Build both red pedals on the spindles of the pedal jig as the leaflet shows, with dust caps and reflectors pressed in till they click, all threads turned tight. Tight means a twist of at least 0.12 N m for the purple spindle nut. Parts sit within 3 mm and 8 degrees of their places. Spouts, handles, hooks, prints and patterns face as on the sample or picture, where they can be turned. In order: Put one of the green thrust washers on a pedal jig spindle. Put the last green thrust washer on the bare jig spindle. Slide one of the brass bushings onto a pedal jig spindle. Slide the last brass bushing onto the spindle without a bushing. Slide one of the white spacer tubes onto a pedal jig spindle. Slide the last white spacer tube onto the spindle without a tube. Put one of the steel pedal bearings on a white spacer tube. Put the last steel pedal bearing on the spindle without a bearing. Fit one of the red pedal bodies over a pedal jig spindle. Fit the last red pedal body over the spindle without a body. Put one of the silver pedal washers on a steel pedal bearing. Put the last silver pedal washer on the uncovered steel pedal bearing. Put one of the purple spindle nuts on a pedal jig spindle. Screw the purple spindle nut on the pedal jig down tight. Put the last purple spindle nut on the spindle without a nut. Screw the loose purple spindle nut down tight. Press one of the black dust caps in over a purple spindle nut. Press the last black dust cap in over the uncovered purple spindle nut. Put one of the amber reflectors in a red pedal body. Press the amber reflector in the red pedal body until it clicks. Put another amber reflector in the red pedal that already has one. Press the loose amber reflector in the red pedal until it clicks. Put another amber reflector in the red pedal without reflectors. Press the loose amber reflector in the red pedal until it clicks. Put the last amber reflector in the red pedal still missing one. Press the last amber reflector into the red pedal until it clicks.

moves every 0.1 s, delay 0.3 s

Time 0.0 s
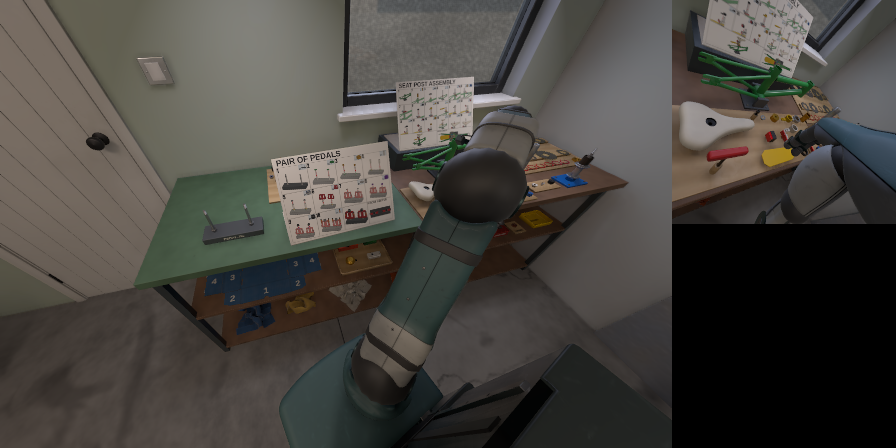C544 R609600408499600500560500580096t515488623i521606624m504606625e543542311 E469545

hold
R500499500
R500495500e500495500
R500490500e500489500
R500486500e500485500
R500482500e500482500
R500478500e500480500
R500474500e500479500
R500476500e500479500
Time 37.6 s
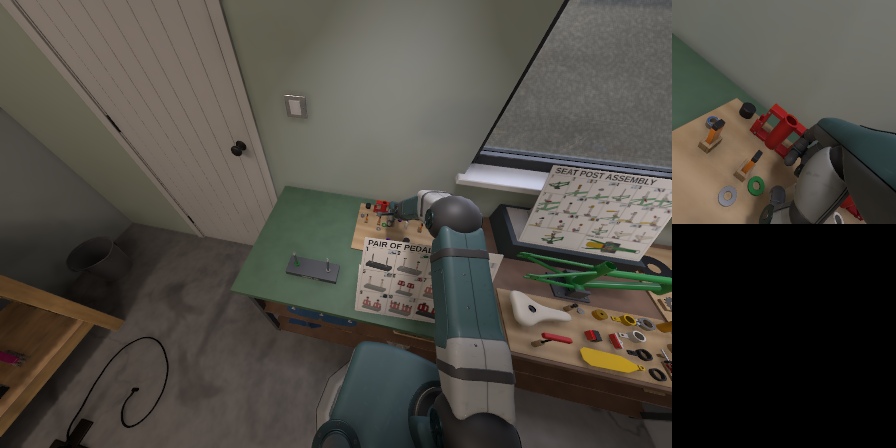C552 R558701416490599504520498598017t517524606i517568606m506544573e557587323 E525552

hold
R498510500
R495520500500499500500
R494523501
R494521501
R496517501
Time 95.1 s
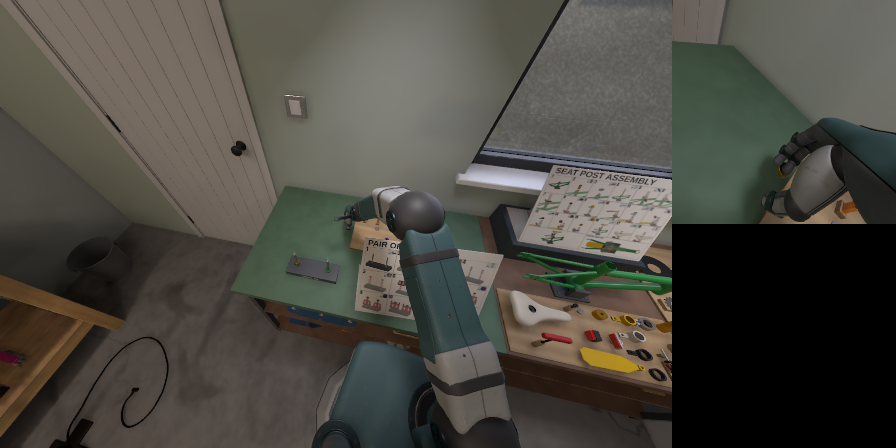C552 R507696403488599493494506600032t515523624i524571626m507570626e533580318 E525552

R452517496506486497500
R463513496505489498500m499500500
R474509496503492499500
R486504498502496500500
R495501499501499500500
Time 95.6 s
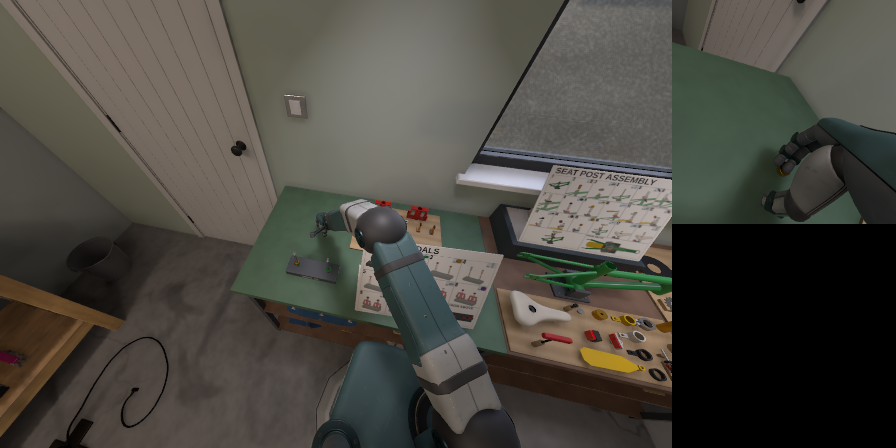C552 R480706401497600502464497593033t515523624i524571626m507571625e520591318 E525552

hold
hold
Ri497505500m498494501
hold
hold
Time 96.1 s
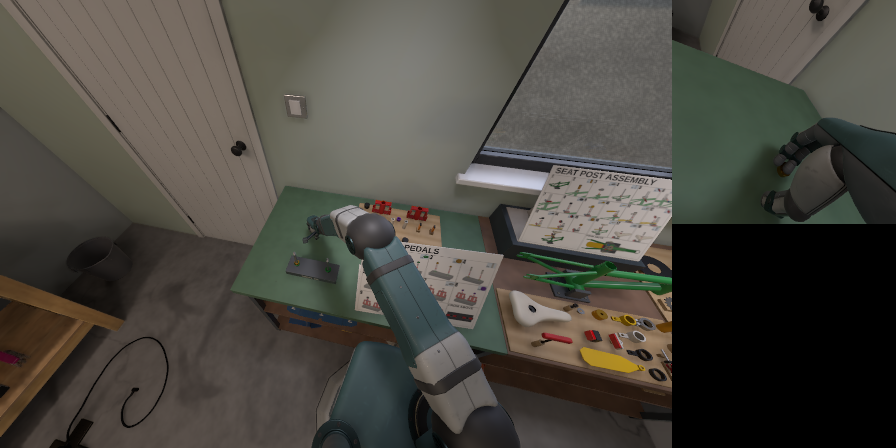C552 R473708400498600505458495590033t515523624i524571626m506571625e516595317 E525552

hold
hold
hold
hold
hold
hold
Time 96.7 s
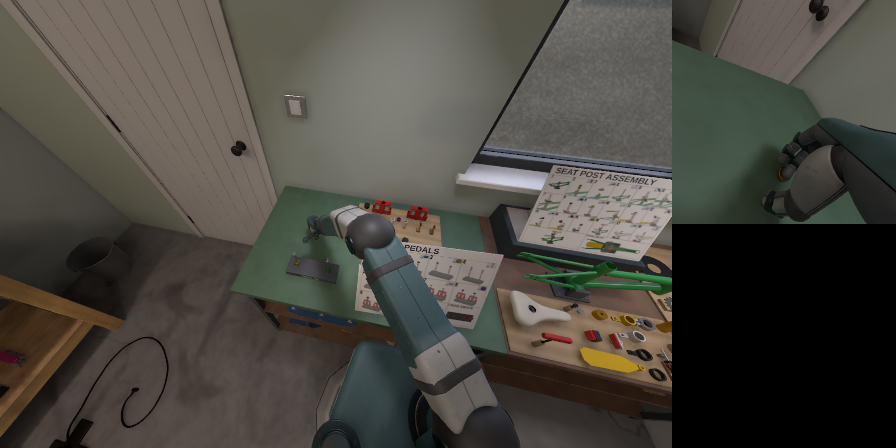C552 R473708400498600505458495590032t515523624i521575626m504565626e516595317 E525552

hold
hold
hold
Rm500482494
Rm501480492
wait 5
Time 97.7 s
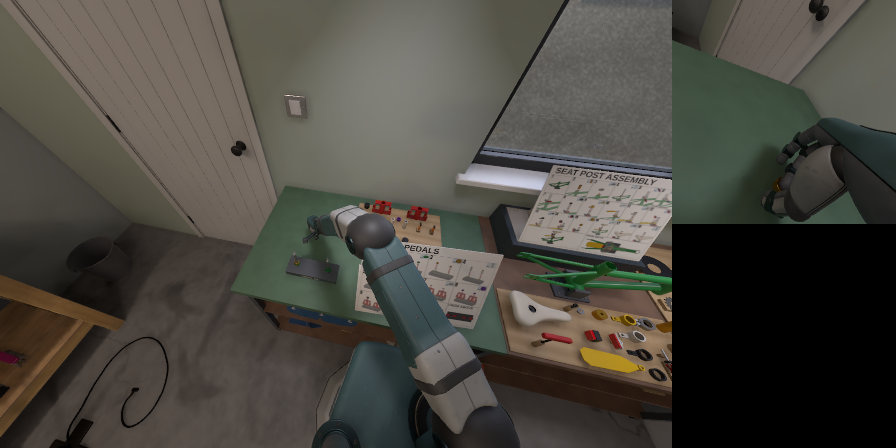C552 R473708400498600505458495590023t515523624i521575626m505546619e516595317 E525552

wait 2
R500502500
R500504500
R500504500
R500503500
R501502500
hold
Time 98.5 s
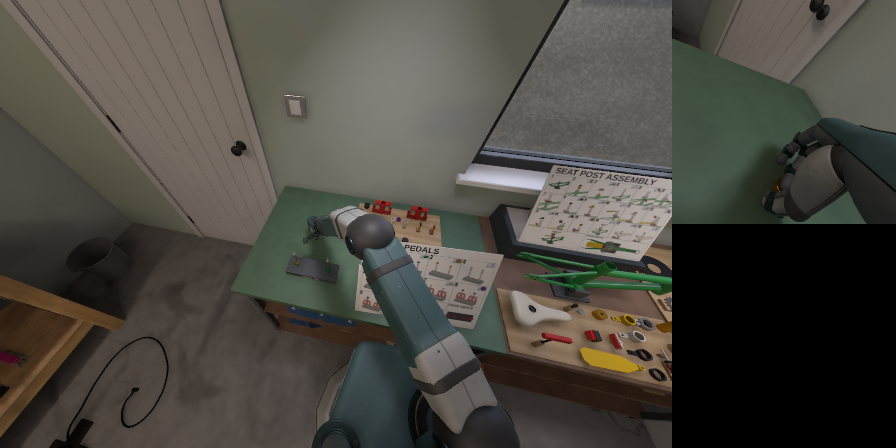C552 R473709400498600505458495590022t515523624i521575626m505545618e516595317 E525552

R500500500
hold
R500500500t501507500
Rt501512500
Rt502515500
Rt501512500
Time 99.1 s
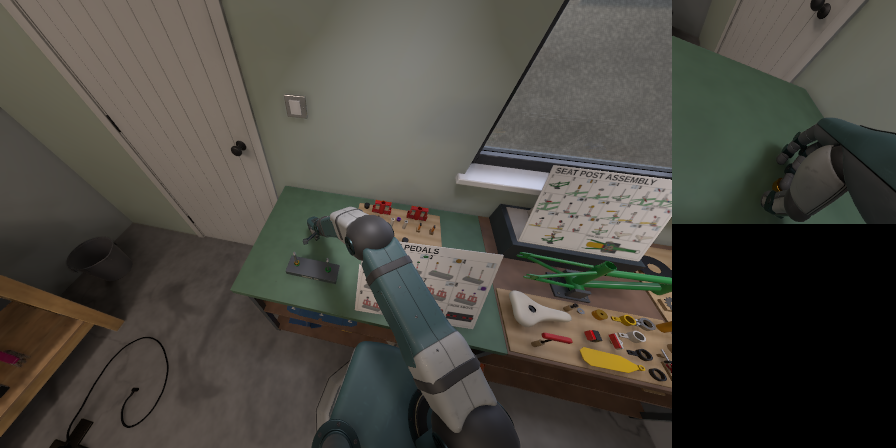C552 R473710401498600505458495590022t515523624i521575626m505545618e516596318 E525552

Rt500506500
hold
Rt499503498
Rt498502497
Rt498500497
